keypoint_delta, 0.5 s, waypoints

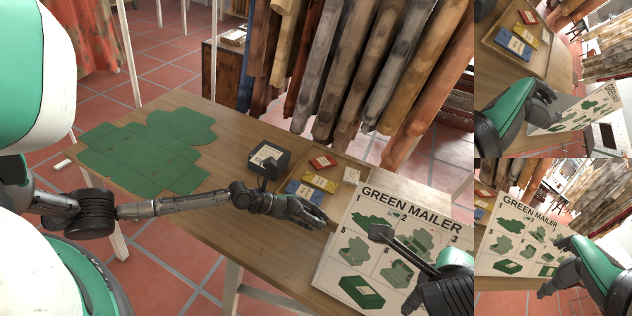R 359 449 210, 16 98 12, 78 -20 59, 96, tips 15 -12 123, 21 106 124, 4 106 125, -13 107 122, -28 104 102. L 258 567 420, 83 10 -55, -44 -49 -75, 26, tips 15 -26 124, 21 -67 125, 4 -67 125, -13 -68 122, -28 -70 110. Base. Camera 714, 5 66 75, 100 -7 0

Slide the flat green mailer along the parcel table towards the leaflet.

R500500501t500500500i500500500m500500500r500500500l500500500 L500500500t500501500i500500500m500500499r500500500l500500500 B495564525
